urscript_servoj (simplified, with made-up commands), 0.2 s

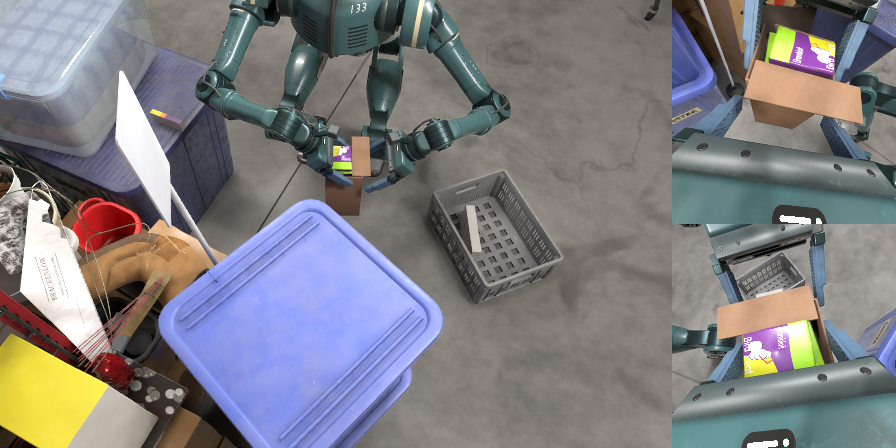R joints 67 11 -60 84 -89 76 -40, 455 110 621, -15 68 -71, 97 23 1, 98. L joints 30 49 -20 113 -87 78 -38, 442 166 603, 18 -73 -66, -97 -23 -1, 110. Torso joints 8. Camera 1244 249 1703, -49 -10 -87, -22 97 1
right: servoj([1.1685, 0.1988, -1.0454, 1.4717, -1.5473, 1.3268, -0.6905])
right: rq_move(27)
left: servoj([0.5236, 0.8553, -0.3487, 1.9796, -1.5254, 1.3634, -0.6604])
left: rq_move(1)
set_torso([0.008])

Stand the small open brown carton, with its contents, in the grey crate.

right: servoj([1.1694, 0.1998, -1.0442, 1.4731, -1.5460, 1.3275, -0.6895])
right: rq_move(35)
left: servoj([0.5233, 0.8240, -0.3839, 1.9756, -1.5688, 1.3407, -0.6537])
